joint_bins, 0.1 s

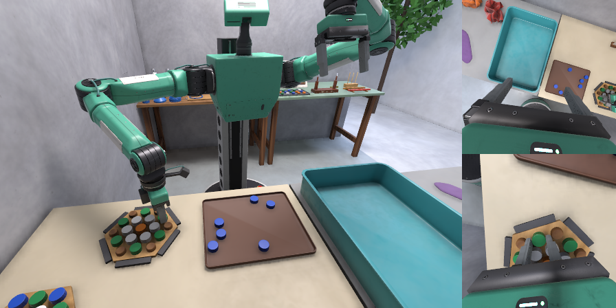R joints 94 70 -111 100 -92 73 -73, 545 -457 811, 0 0 -100, 97 23 0, 30. L joints 116 22 -81 87 93 -101 63, 620 59 1230, 39 1 -92, -4 -100 -3, 110. Torso joints 563. Base. Camera 1081 -391 1313, -83 26 -50, 30 95 -1

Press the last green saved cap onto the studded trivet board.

129 129 129 129 128 130 128 1 128 128 128 129 128 128 128 255 128 128 128 128
